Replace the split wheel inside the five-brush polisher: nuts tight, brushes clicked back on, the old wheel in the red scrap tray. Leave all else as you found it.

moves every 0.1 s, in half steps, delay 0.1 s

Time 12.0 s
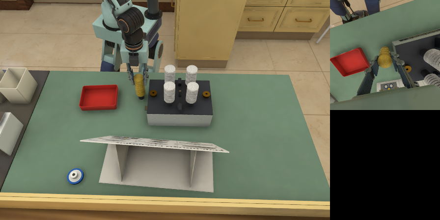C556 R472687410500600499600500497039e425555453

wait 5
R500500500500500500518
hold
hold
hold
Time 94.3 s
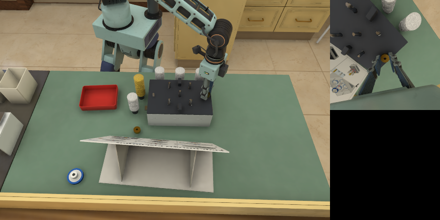C556 R541686393500600500555500583027e467579424

R498502501500384503500e481528471
R498502501500384503500
R498504501501384502500
R498504501501384502500
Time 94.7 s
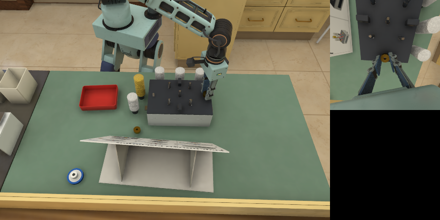C556 R541686393500600500460500591027e463584418

R498504501501382502500
R498504501501384502500e482532476
R497504503501384502500
R497504503501388502500
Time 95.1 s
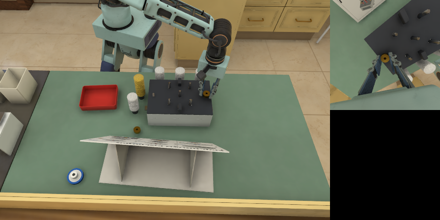C556 R542686393500600500404500527027e459590414

R497504503501412502500
R497504503501438502511e495522488
R497504503500468503500
hold
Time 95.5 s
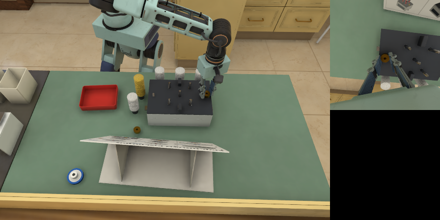C556 R541686393501600500408500461030e457595411

R502500499500498500500
R500500497500508500500
R499500498500550500500
R500498500500594500500
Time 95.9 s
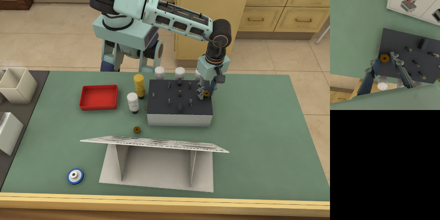C556 R541686393500600500409500458038e457595410

R501498502499612498500e510474515
R500500500499614498500
R500500500500614500500
R500498500500614500500
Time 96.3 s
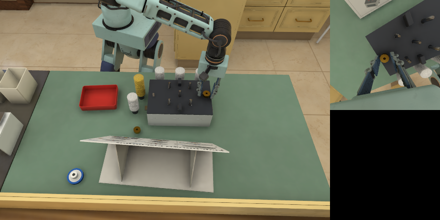C556 R541686393500600500407500536038e460590414

R501498502499616498500
R500500500499616498500e514478520
R500500500502614499500
R499500498502614499500
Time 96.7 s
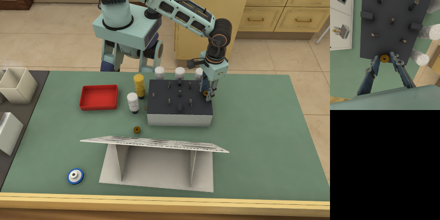C556 R541686393500600500469500595038e464583419

R500498500500614500500
R503498500500616500500
R503500500499616498500
R500500500500616500500e517484523
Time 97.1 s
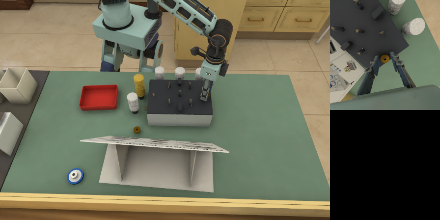C556 R541686393500600501554500584038e468579424

R500498500500616500500
R500500500500616500500
R500500500499614498500
R500500500499616498500
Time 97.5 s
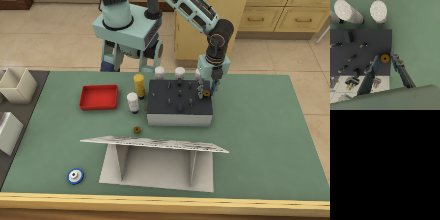C556 R541686393500600500599500512038e473575430

R500498500500614500500
R501500502500614500500
R500500500500614500500e517492520
R500500500502616499500
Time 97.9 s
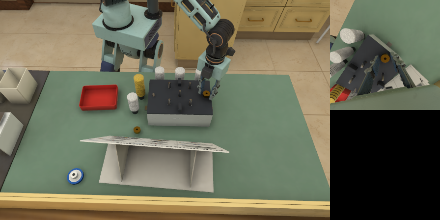C556 R541686393500600500573500431038e478572436

R500500500499616498500
R501498502499612498500
R501498502500588500500
R499500498500558500477
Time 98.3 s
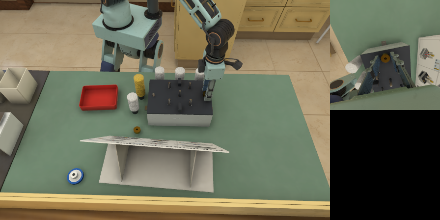C556 R541686393500600500504500400038e482570441

R500502500500530500500
hold
hold
hold
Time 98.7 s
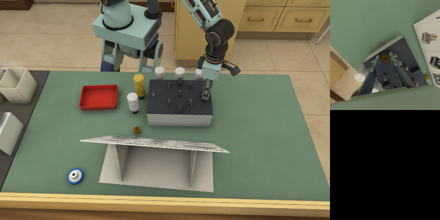C556 R541686393500600500466500406028e484570443

hold
hold
hold
R500500503500450500500
R500500503501402502500
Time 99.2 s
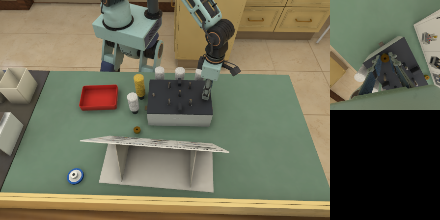C556 R541686393500600500466500406027e484570443

R500500503500384503500
R500500503498384501500e474508472
R500500503500382500500
R498500501501382502500
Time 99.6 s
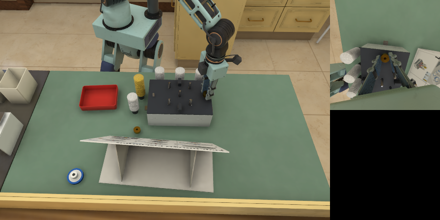C556 R541686393500600500534500406027e479571438

R498502501501384502500
R498502501501384502500
R500502500501386502500
R500502500501384502500e477518470
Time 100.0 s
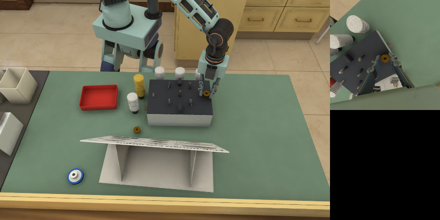C556 R541686393500600500598500478027e474573432

R500502500500384503500
R500502500500384503500
R500502500500384503500
R500502500500386503500e478524471
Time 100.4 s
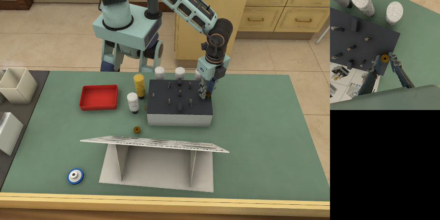C556 R541686393500600500585500553027e469577427

R500502500500384503500
R498502501500384503500
R498502501500384500500
R498502501500384500500
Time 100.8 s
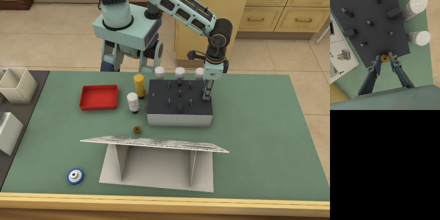C556 R541685393500600500502500600027e465581421

R498504501500386503500e484530475
R498504501500384503500
R498504501501384502500
R498504501501386502500
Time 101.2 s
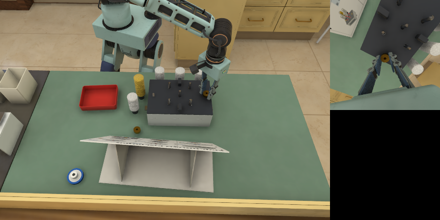C556 R541685393500600500432500573027e461587416

R497504503501386502500e485532479
R497504503501390502500
R497504503501410502500
R497504503501440502511
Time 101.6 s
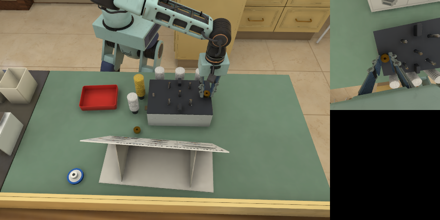C556 R542685393501600500401501485027e458593412

R497504503500470503500
hold
hold
R500500500500508500500
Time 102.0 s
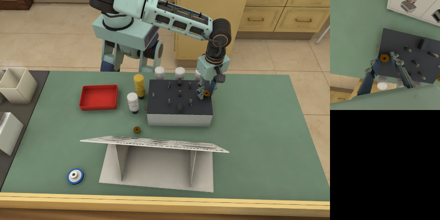C556 R541686393500600500410500457038e457595411

R500500500500546500500e501496502
R500500500500588500500
R500500500500606500500
R502498499499608498500
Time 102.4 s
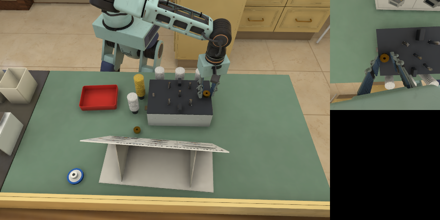C556 R541686393500600500400500491038e458593412

R502498499499610498500
R500500500500608500500e511478517
R500500500500608500500
R500500500499608498500
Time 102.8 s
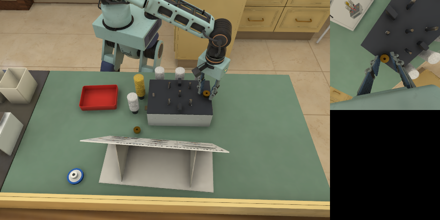C556 R541686393500600500420500559038e461587416

R500498500499608498500
R500498500502610499500
R502500499502608499500e515482518
R502500499500608500500
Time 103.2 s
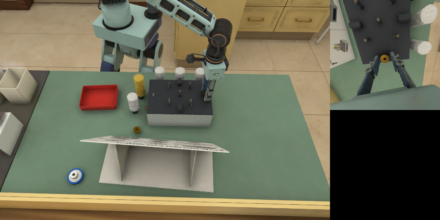C556 R541686393500600500490500599038e465581421

R498500501500608500500
R500498500499610498500
R500500500500608500500e517486523
R501500502500608500500
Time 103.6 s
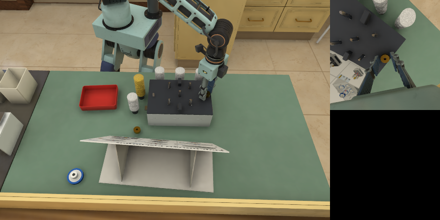C556 R541686393500600500567500574038e469577426

R500500500500608500500
R500498500499604498500
R502498499499582498500
R500500500500554500477
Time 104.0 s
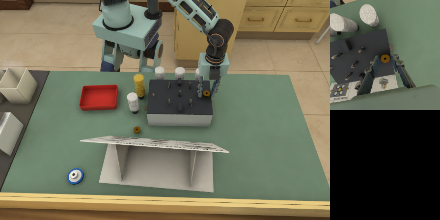C556 R541686393500600500600500501038e474574431

R500500500500528500500
hold
hold
hold
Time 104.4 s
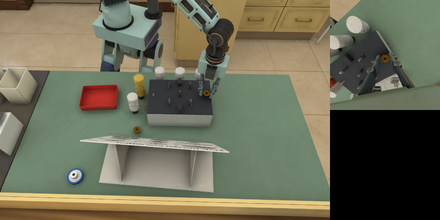C556 R541686393500600500594500466028e475573433

hold
R500500500500492500500
R500500500500450500500e486508483
R500500500501406502500
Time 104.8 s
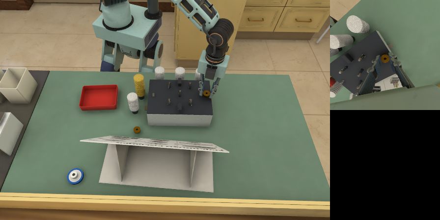C556 R541686393500600500595500468027e475573433

R500500500501388502500
R500500500501384502500
R500500500500384503500
R500500500498384501500e478522471
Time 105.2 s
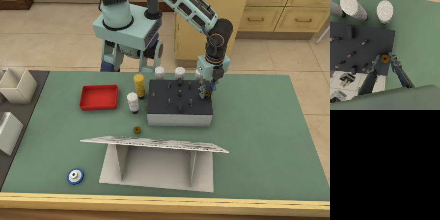C556 R541686393500600500589500546027e470576428

R500500500500382503500
R500502500500384503500
R500502500500384500500
R500502500500384500500
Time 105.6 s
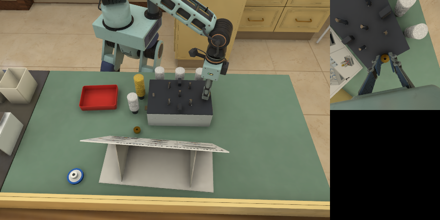C556 R541685393500600500520500598027e466581422

R498502501498382501500e481526474
R500502503500382500500
R500502503501384502500
R500502503501384502500
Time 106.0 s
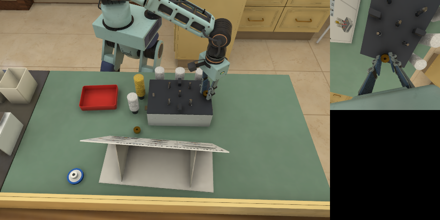C556 R541685393500600500436500577027e461586416

R498498501501384502500e482530479
R497496503501386502500
R497496503500402500500
R497496503500426500500
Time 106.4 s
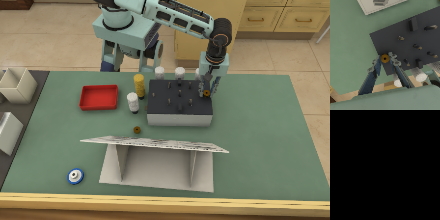C556 R541685393500600500401500511027e458592412

R500496503501458502500
hold
R497500503
hold
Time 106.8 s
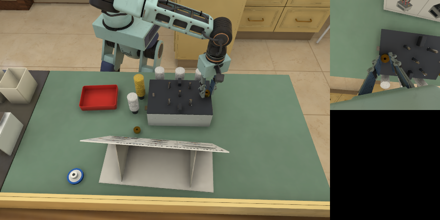C556 R542684393500600500406500465027e457594411

R497498503
R497488503
R500474503500504500500
R504452502500524500500e503482510
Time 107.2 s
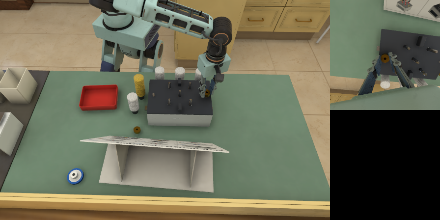C556 R542683393500600500406500465027e457594411

R514442498500550500500
R526472496500576500500
R532512494500596500500
R532532491500602500500e543506508
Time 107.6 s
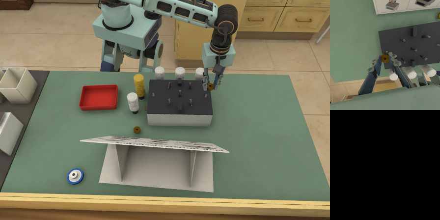C556 R544674393500600500400500491027e460589414

R532536489499604498500e541512505
R530536485499604498500
R530534483499604498500
R526534481499604498500
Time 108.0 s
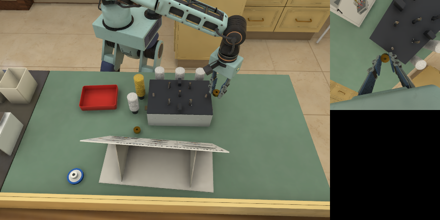C556 R551682390500600500430500571027e470591416

R524536479499604498500
R522536476499604498500e537522503
R519536473500604500500e533526501
R515534471499604498500e531524503
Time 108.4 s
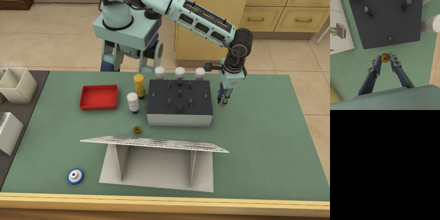C556 R557690386500600500502500600027e479595418

R514536470499606498500
R511536470499604498500
R508536467499604498500
R506534466499604498500
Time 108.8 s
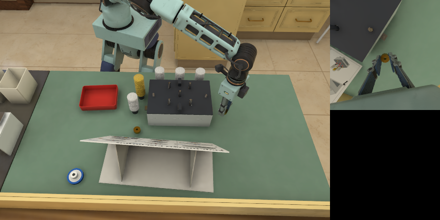C556 R560697380500600501566500575027e486601418

R504536471499598498500
R502538477500572500500
R501538486500542500500
R500528494497520500500
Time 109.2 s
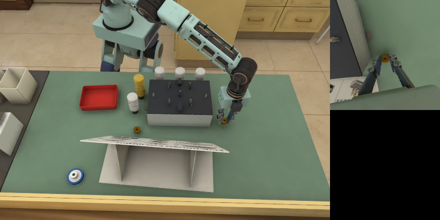C556 R561706373500600501600500510027e492608419

R500514497
hold
hold
R500504500
R500506500
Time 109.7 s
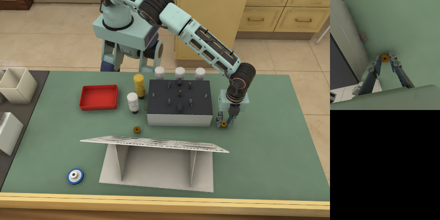C556 R561711372500600500600500496027e493610419

hold
hold
R500500500
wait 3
R500502500500500500517
hold
hold
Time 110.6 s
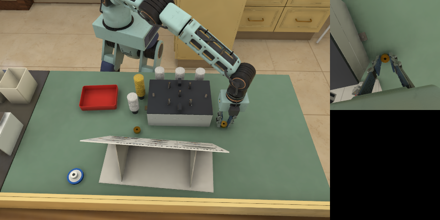C556 R561711372500600500600500496032e493610419

hold
hold
hold
R500474500
R500444500
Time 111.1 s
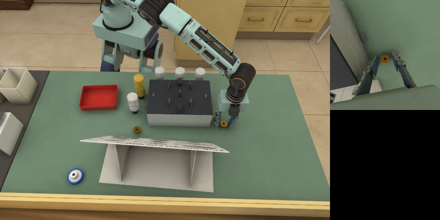C556 R561711372500600500600500496044e493610419

R500418500
R497408503503500500488
R494400505
R488402510500500500500
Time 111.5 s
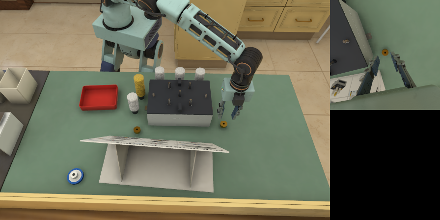C556 R561692372500600500600500496037e491602421

R468418527
R445440546
R432456555e430412525
R428468561
